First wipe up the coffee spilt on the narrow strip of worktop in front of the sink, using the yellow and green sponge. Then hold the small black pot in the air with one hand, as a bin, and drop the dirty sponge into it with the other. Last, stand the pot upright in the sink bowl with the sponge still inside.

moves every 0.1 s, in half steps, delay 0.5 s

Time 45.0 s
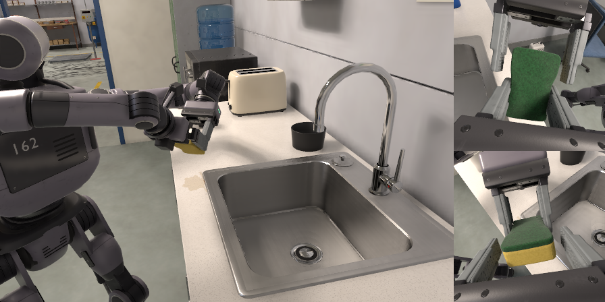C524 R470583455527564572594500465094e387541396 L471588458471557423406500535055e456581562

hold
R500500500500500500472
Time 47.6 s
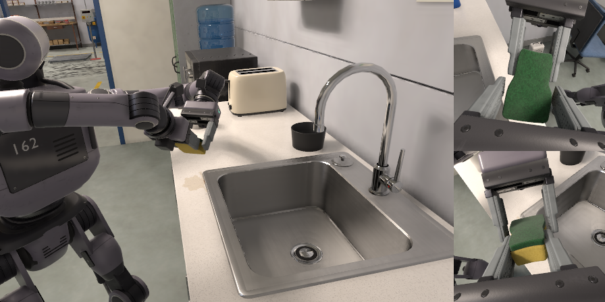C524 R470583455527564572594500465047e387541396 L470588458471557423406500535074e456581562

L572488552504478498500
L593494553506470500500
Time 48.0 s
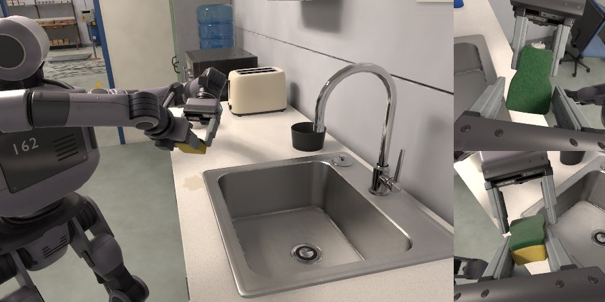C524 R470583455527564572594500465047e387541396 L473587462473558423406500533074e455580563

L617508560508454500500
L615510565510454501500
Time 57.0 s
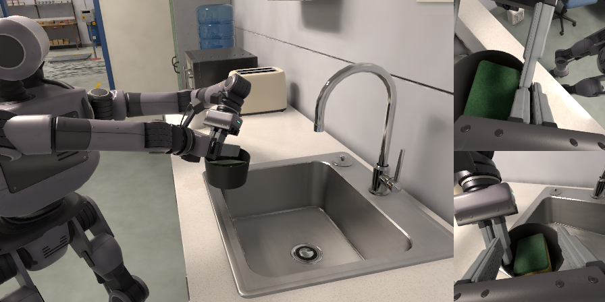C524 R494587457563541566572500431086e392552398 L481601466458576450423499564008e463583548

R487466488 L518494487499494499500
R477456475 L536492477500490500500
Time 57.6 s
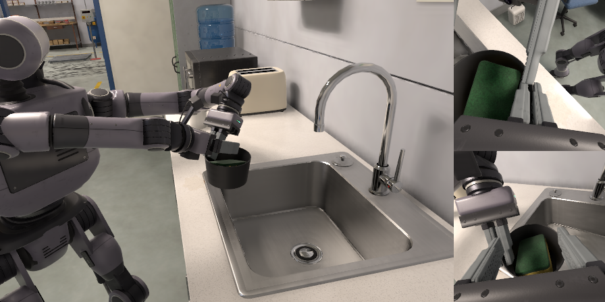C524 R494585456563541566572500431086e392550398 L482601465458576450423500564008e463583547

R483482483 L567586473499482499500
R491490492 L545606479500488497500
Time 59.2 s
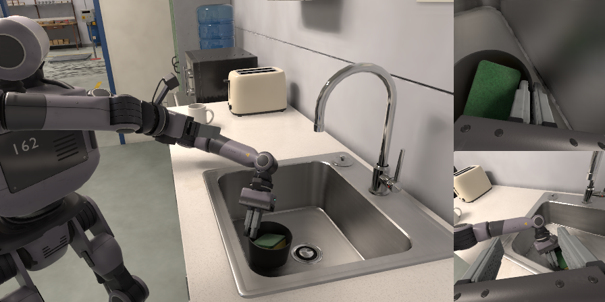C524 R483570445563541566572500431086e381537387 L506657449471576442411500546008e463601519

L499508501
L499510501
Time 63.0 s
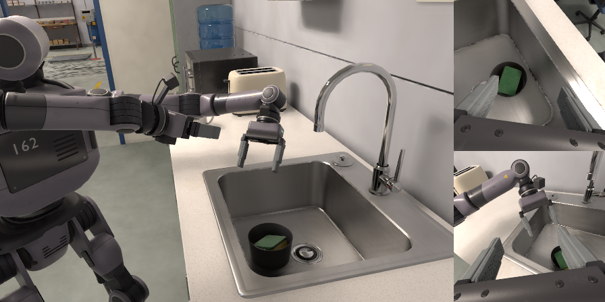C524 R483570445563541566572500431086e381537387 L514611465471576442411501546094e467582530

hold
hold
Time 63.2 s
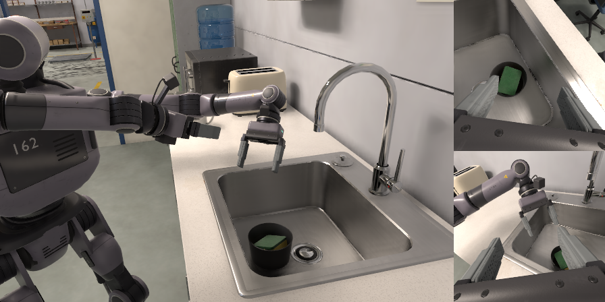C524 R483570445563541566572500431086e381537387 L514611465471576442411501546094e467582530

hold
hold
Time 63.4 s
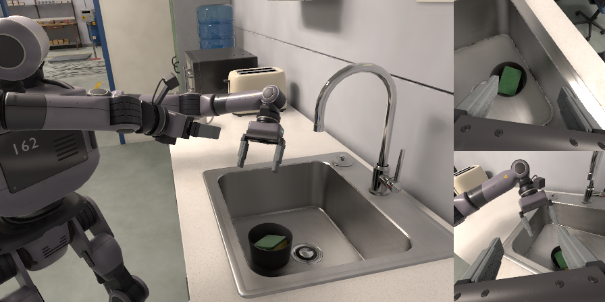C524 R483570445563541566572500431086e381537387 L514611465471576442411501546094e467582530

hold
hold
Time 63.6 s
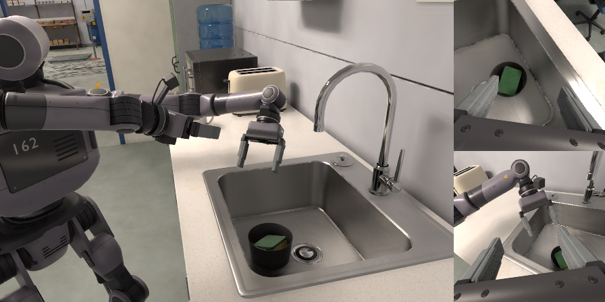C524 R483570445563541566572500431086e381537387 L514611465471576442411501546094e467582530

hold
hold
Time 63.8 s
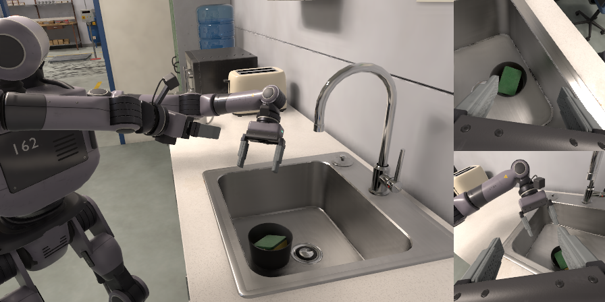C524 R483570445563541566572500431086e381537387 L514611465471576442411501546094e467582530

done
